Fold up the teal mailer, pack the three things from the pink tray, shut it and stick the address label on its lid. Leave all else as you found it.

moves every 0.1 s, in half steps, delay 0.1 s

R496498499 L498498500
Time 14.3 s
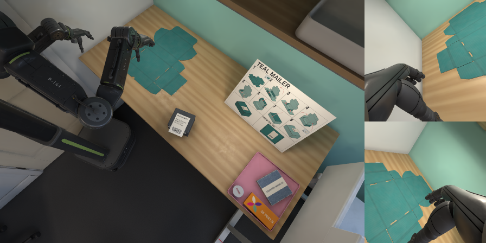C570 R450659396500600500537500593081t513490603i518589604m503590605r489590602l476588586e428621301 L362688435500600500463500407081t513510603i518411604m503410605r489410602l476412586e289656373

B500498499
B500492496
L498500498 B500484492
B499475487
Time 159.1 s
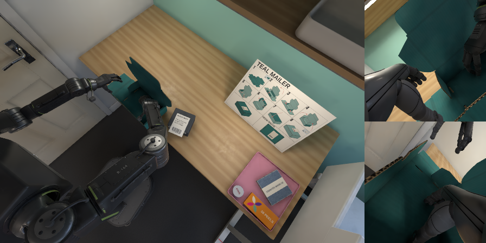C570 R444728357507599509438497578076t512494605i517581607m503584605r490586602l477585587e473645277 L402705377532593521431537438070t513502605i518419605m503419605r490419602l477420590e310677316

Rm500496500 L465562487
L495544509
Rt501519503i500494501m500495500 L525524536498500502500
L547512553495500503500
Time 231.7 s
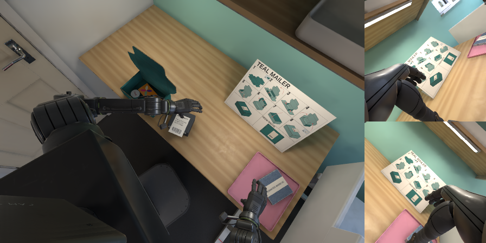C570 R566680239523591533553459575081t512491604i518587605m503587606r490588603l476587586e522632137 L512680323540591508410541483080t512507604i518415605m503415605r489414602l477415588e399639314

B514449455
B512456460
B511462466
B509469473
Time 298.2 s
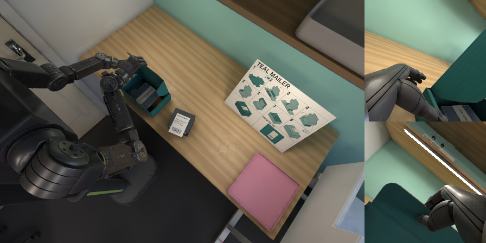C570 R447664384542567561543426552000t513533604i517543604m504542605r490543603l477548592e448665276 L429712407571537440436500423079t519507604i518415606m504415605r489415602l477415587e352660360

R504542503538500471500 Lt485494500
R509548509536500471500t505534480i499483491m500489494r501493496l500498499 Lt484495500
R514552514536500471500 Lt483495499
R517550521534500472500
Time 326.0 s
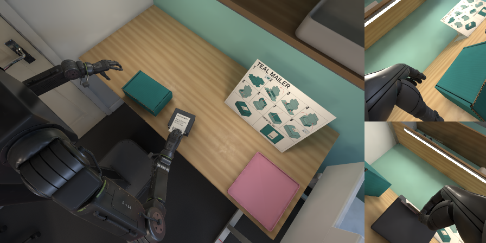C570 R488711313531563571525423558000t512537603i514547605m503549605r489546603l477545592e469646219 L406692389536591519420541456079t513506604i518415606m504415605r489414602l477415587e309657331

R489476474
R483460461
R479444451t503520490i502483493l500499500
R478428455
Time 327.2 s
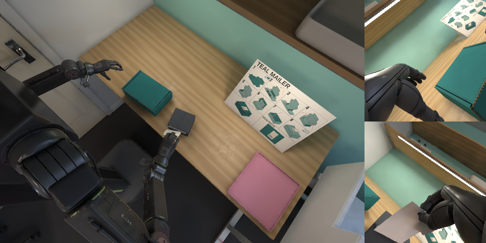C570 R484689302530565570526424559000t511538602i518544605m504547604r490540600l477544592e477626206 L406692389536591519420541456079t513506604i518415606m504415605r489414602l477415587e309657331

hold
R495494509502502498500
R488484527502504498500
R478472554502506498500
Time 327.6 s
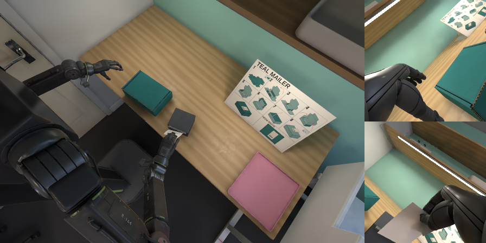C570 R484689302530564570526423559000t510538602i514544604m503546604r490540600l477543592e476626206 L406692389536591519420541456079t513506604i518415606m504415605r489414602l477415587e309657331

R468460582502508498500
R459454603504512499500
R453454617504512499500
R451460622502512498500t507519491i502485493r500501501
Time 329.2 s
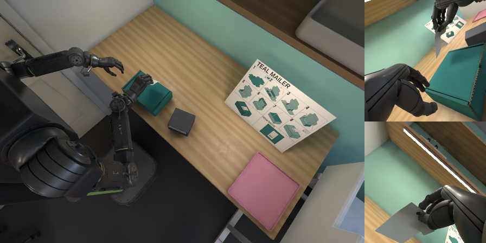C570 R453678372547561563537421549000t513537603i523543604m504547604r490540601l477543592e440669259 L410695392530595495407527474031t513483605i518439606m504440606r489439603l477437592e309649358

R495522564 L552512503494544517500t500498499i500503499m500501499l500501500
R493528533t506520490i495486493 L572514492498544516500t500494499i500505499m500502499
R486534498 L586514480500544516500t500503501i500499500m500499500
R478536473 L582512477500538514500
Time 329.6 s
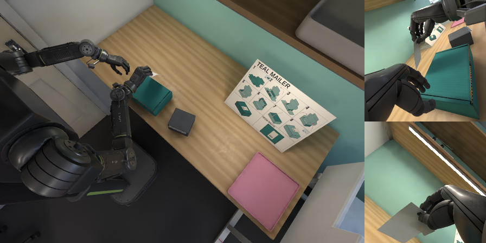C570 R452681385548561563537421549000t512537603i520543605m504546604r490540601l477543592e438668271 L417698393518597483402517496022t513477604i518443605m504442605r489441602l477439592e321648369

R473538460 L564508479501530510500
R471540460 L538504485
R471542460 L518500490502508502500
R471544462 L507498495t500501500
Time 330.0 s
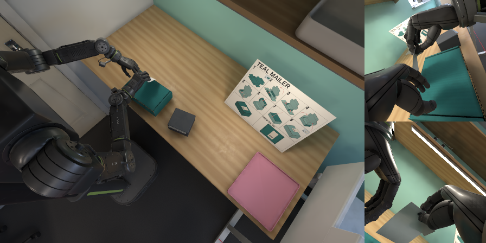C570 R448687380547562563537421549000t513537603i519544605m503546604r490540601l477543592e436668267 L428700390508598481402511514025t513479604i518442605m504441605r489441602l477439592e336650373

R473544462498500500500t507520490i497485492m501490495
R473546462496500501500
R475544464493500505500
R477546464491500507500
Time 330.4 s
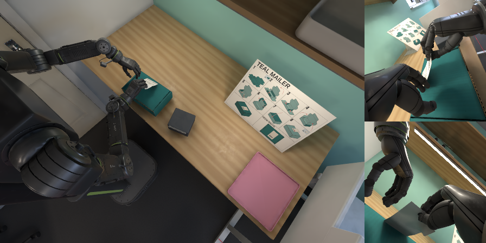C570 R443695374547562563537422550000t513537603i518544605m505546604r490540601l477543592e435669263 L429700390507598481402510516026t513480604i518441605m504441605r489441602l477439592e337650373

R476546466489500509500
R478548471486500510500
R482552473482500514500m499493496
R487544480484500512500
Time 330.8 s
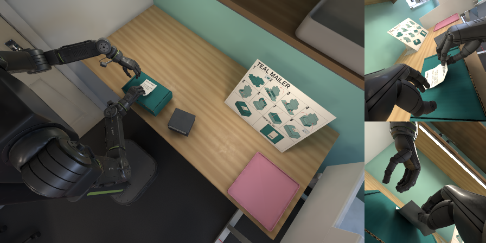C570 R439703369544568559541426554000t514537603i517544605m505545604r490540601l477543592e432669260 L429700390507598481402510516026t513480604i518441605m504441605r489441602l477439592e337650373

R492528487489500509500
Rt505520490r500496498
hold
hold
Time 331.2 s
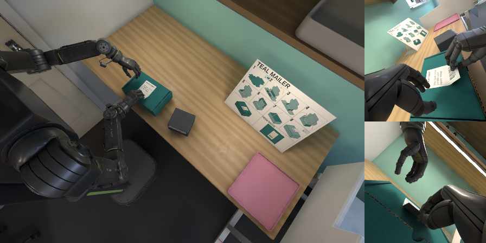C570 R437709366541574554544433559000t514536604i517544605m504544603r490543602l477543592e430669259 L429700390507598481402510515026t513480604i518441605m504441605r489441602l477439592e337650373

hold
Rt505522489i499486493m499495497r501494497
hold
L502498498
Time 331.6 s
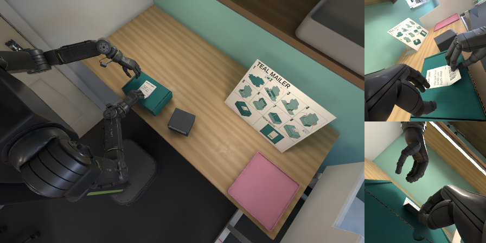C570 R437709366540574553544433560000t514536604i517544605m504544603r489543602l477543592e430669259 L429700390507598481402510515026t513480604i518441605m504441605r489441602l477439592e337650373

hold
hold
hold
Rt504522489r501494497 L523504483502500502500
L549512468503500505500
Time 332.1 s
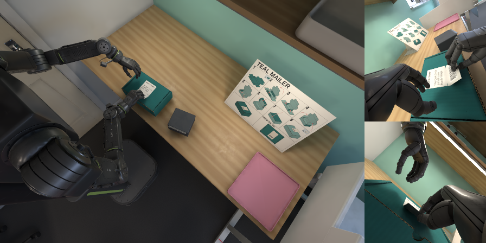C570 R437709366540574553544433560000t514536604i517543605m503544603r489543602l477543592e430669259 L429700390507598481402510515026t513480604i518441605m504441605r489441602l477439592e337650373

L578520450503500508500
L591528444505500511500
Rt503522489m501495498r501493496 L576534450
L551536465503500505500
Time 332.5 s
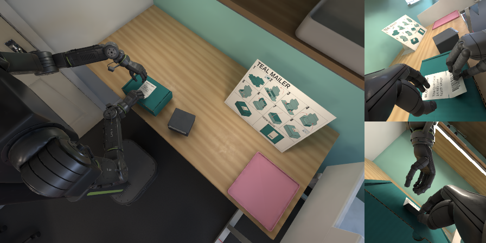C570 R437709366541574553544433560000t514536604i517543605m503544603r489543602l477543592e430669259 L439703384503598482401506516026t513480604i518441605m504441605r489441602l477439592e346653372

L525536481
R500500498t502517492i499490495m500497498r502495497 L509536491
Rt501506498i500496499m500499500r501498499 L503526496502500500500
Rt500499500i500501500m500501500r500501500l500501500
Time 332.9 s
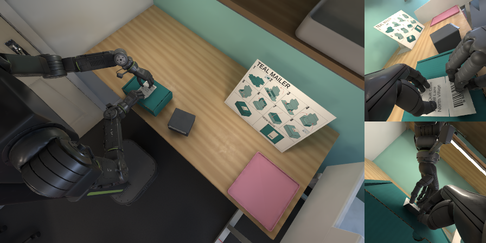C570 R437709366541574553544433560000t514535604i517543604m503544603r489543601l477543592e430669259 L446709380501599483401504516026t513480604i518441605m504441605r489441602l477439592e354655369

Rt500499500i501502500m500502500r499502500l500502500 Lr500499500
Rt500498500i500502500m500502500r499502500l500503500 Lm499499501
Rt500498500i500503500m500503500r500503500l500503500 Lr500498500
Rt500493500i500506500m500506501r500507500l500506500
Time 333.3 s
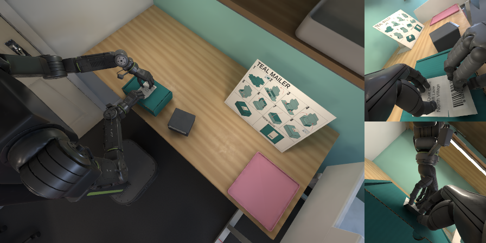C570 R437709366540574553544433559000t514533604i518545605m503545603r489544601l478545592e430669259 L446710380501599484401504516026t513481604i518441605m504442604r490442602l477439592e354655369

Rt499489500i500508500m500508501r500509500l498510500 Lt499499500
Rt499489500i500507501r500509501l499509500 Lm499498502
Rt498490500i500505501m500504501l500507500
Rt498490500m500502501r501503501 Lm500497502r499499501
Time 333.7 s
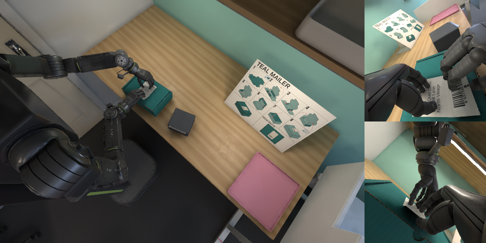C570 R438709366540574553545433559013t514527604i518553605m503553604r489553601l476554592e430669260 L446710380501599484401504516027t513481604i518441605m503443604r490441602l477439592e354655369

Rt498490501i500501500 Lt499498500
Lm500496502r500501500
Rt498491501
R499498496t498491502 Lm499495502
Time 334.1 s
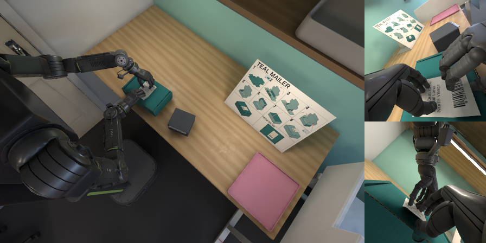C570 R437709366540574554545433559018t513524603i518555605m503555605r490556602l477557592e430669260 L446710380501599485401504516026t513481605i518441605m503443605r489440602l477439592e354655369

Lt498498500
R499498496
R493498489
R487496480t499489501i500504500m500504500r500504500l500504500 Lm500495503
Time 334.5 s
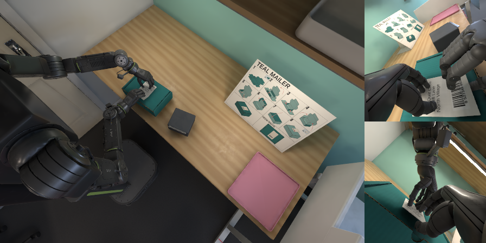C570 R437708366540574554545433559020t512522604i518555605m503555605r490556602l477557592e430669259 L446710380501599485401504516026t513480605i518441605m503442605r490441602l477439592e354655369

R476492466t499483500i500510500m500510500r500509500l500509500
R471488449500498502500t500477499i500515500m500515500r500514500l500513500
R478478424493490505500t500472497i500517500m500517500r500516500l500516499 Lm500494503
R493468404487482508500t501486499i500517500m500517500r500516500l499516498e536484390 Lt498498500
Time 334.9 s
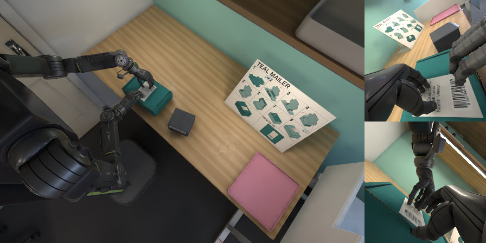C570 R434707361540574554545433559043t511508605i518564606m503563605r490564602l477565592e429669254 L446710380502599484401504516026t513480605i518441605m503442605r490441602l477439592e354655369

R509462394482474510500t501497500m500512500r500512500
R516462401482472512500
R514472431487478508500t501504501l500502499 Lm499493502
Lt499499499
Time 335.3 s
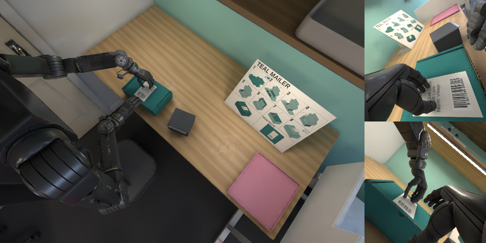C570 R433702345530581551540441570072t512496604i518580606m503580605r490580603l476581589e436666236 L446710380502599485401504516025t512480605i518441605m503442605r490441602l477439592e354655369

Rt500501500
Lm500493503
Rl500499501 Lm500493503
Rl500500501
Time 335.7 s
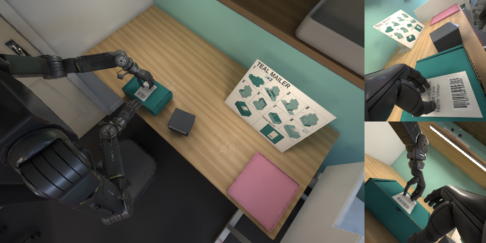C570 R434700341525583550538444574070t513498604i518580606m503581605r490581603l477582589e440664231 L446710380502599485401504516025t512480604i518441605m503442605r490441602l477439592e354655369

Lm500492503
L498510498
R502500500
Lt500500501
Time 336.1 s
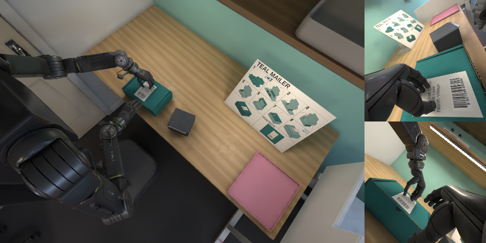C570 R434700341525583550538444574070t513498604i518580606m503581605r490581603l477579590e440664231 L446710380502599485401504516025t512479604i518441605m504442605r490441602l477439592e354655369

Lm499491503r500499500
Lm499491504
Lt500501500
Lt500502500
Lm500490504
L497504495t501502500
L493494493
L486488482
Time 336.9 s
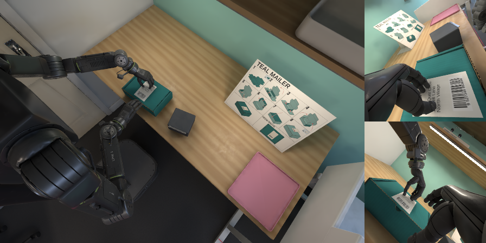C570 R434700341525583550538444574070t513498604i518580606m503581605r490581603l477579590e440664231 L446709380502599485401504516026t512480605i518441605m503442606r490440602l477439592e354655369

L476490466t500499500m500491502
R500500498 L473496462t500499500m500494501
L474504466m500504498
L483512479m500508497
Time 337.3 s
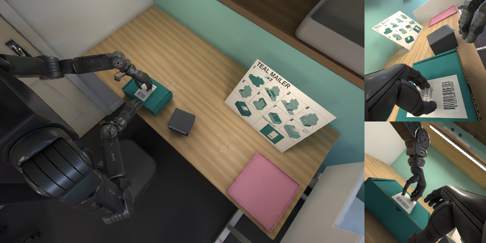C570 R435700341525583550538444574070t513498604i518580606m503581605r490581603l477579590e440664231 L442708376501599485401504516031t513480605i518441605m503431609r490440602l477439592e350655368

L492516487m500509497
L497514494
Lm500504499
L495504495
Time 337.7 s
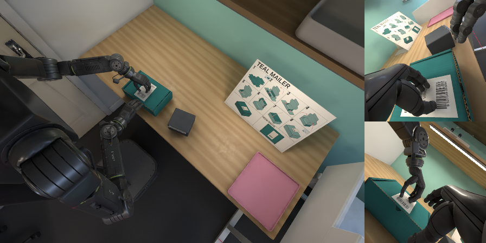C570 R435700341525583550538444574070t513498604i518580606m503581605r490581603l477579590e440664231 L441710374502599485401504516027t513480605i518441605m503439605r490440602l477439592e348656367

L489492490
L483488479m500503500
L472488466
L469494461m500500501
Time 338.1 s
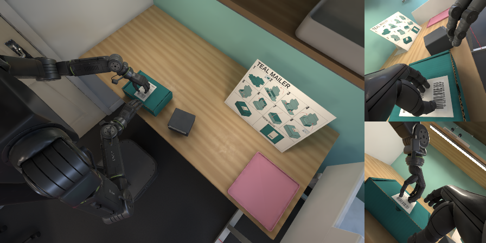C570 R435700341525583550538444574070t513498604i518580606m503581605r490581603l477579590e440664231 L440709372501599484401504516025t512480605i518441605m503442605r490440602l477439592e346656367

L474502466m500499500
L483510475
L490516486m500499500
L495516493
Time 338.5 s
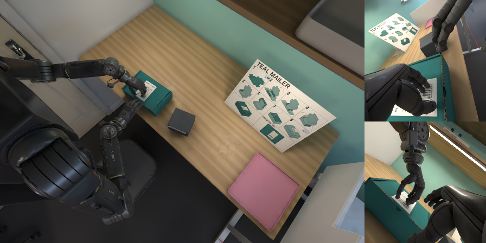C570 R435700341525583550538444574070t513498604i518580606m503581605r490581603l477579590e440664231 L436710367501599484401504516026t512480605i518441605m503442605r490440602l477439592e341657365

hold
hold
hold
Lr500501500
Lm501499501
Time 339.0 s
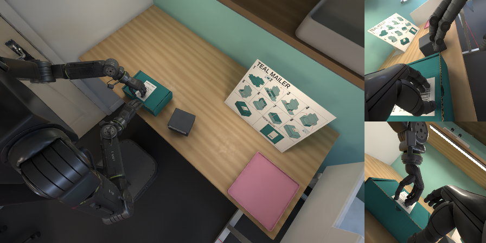C570 R435700341525583550538444574070t513498604i518580606m503581605r490581603l477579590e440664231 L436710367501599485401504516026t512480604i518441605m503442604r490440602l477439592e341657365

R505498497t500498500i500503500m500503500r500503500l500504498 L498504498t500504500i500497500m501495501r500498500l500497500
R530494490498498502500t500492499i500508499m500508500r500508500l499508496 L496488497t500511500i500491500m501488501r500491500l500491500
R559490480494494503500i500508499m500509500l499508496 L494468497t500519499i500486500m500481501r500483500l500486500
R593484469491490505500m500506500r500506499 L480448499t500521499i500483500m500474499r500482500l501487499
R616480462489488505500e616448464 L464440501t500518500i500482500m500482499r500484500l501488497
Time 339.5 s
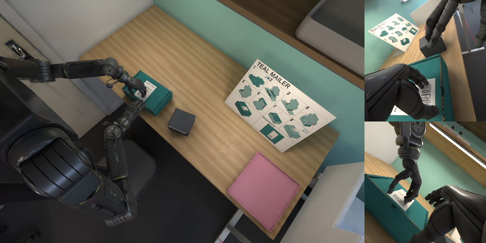C570 R440699339524584549537446576081t513491603i518588604m503589605r490588603l476586587e443663230 L435708367501599484401504516050t513492604i518431605m504428606r490429602l476427592e340657365

R627476457489488505500e630432464 L453450506t500515499i500484499m500486499r500484500l500487494
R631476458487488504500 L454462512500498500500
R633476458487488504500 L457472520498494498500i500494499m499497501
R631476460487488504500 L458478526501490494500
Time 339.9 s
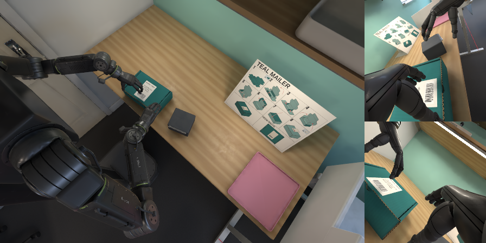C570 R461696332518588544533452582081t513490603i518588605m503589605r490590602l476587586e463653224 L428700368501599485401504515081t513510603i518413604m504411605r490411602l477414587e333654367

R621478460489488505500 L453478534504480488500
R604480466492490503500 L446480539504472482500
R570486477494494501500 L444480543507464479500
L446482543509462477500
